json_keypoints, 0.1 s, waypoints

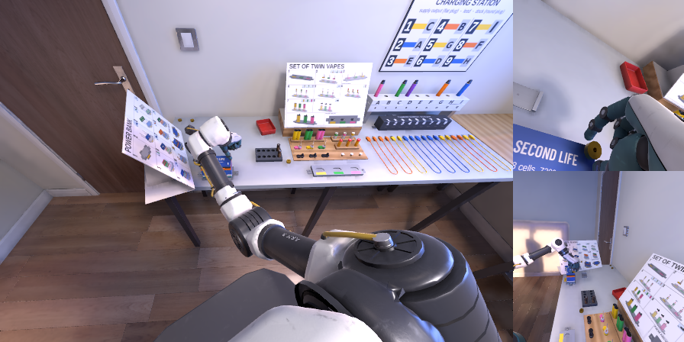R 615 -255 103, 0 -1 -100, 71 -70 0, 6, tips 1 32 124, 28 61 125, 6 45 70, -9 41 62, -22 41 56. Base. Head -32 47. Camera 77 -45 646, 55 -36 -75, -53 -85 2
{"arm": {"points": [615.4, -253.8, 222.6, 605.9, -245.3, 102.5, 624.5, -263.7, 102.6], "thumb": [1.4, 31.5, 124.3], "index": [28.4, 60.7, 125.3], "middle": [6.5, 44.5, 69.8], "ring": [-9.4, 41.4, 61.9], "little": [-21.8, 40.5, 55.7]}, "base": [0.0, 0.0, 0.000], "head": [-0.560, 0.820]}

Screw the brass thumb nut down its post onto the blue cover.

{"arm": {"points": [615.9, -253.4, 223.3, 607.7, -246.3, 103.2, 624.3, -262.8, 103.4], "thumb": [-0.3, 33.8, 124.3], "index": [30.2, 58.4, 125.3], "middle": [6.5, 44.5, 68.9], "ring": [-9.4, 41.4, 62.0], "little": [-21.5, 40.6, 54.9]}, "base": [0.0, 0.8, -0.001], "head": [-0.544, 0.826]}
